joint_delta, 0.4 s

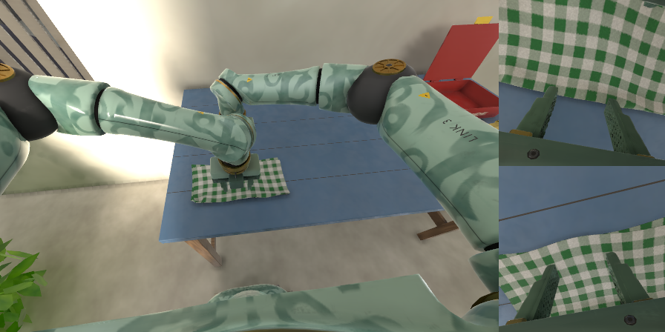R joints 97 6 -105 68 -109 92 34, 530 -11 61, -9 0 -100, 0 -100 0, 56. L joints 102 10 -110 104 108 -84 120, 414 -5 62, 7 0 -100, -1 -100 0, 56. Torso joints 284. Base. Head -7 54. Camera 161 -9 509, 58 -7 -81, -12 -99 0

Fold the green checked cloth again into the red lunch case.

R465484492470489470504501 L460486484474453521494500 E500499
